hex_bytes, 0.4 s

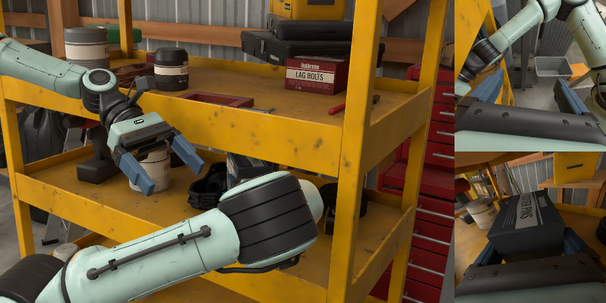R 61 395 955, -17 18 97, 98 1 18, 89. L -85 292 725, 64 49 -59, -70 7 -71, 94. Camera 504, 0 33 94, 100 -1 0

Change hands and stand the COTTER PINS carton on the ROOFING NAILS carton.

77F83A8767B47DC7F7285800800800800800800000
